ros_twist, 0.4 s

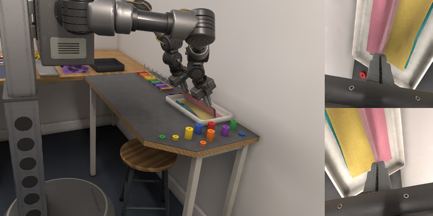R 675 -171 78, 53 6 -85, 84 9 53, 2. L 656 12 77, 52 5 -85, -85 -9 -53, 2. Base. Camera -95 -1162 563, 43 81 -40, 90 -43 10

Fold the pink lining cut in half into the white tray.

right_twist: {linear: {x: -0.052, y: -0.005, z: -0.056}, angular: {x: 0.00, y: 0.00, z: 0.00}}
right_gripper: {position: 0.000}
left_twist: {linear: {x: -0.053, y: -0.006, z: -0.054}, angular: {x: 0.00, y: 0.00, z: 0.00}}
left_gripper: {position: 0.000}
cmd_vel: {linear: {x: 0.000, y: 0.000}, angular: {z: 0.000}}
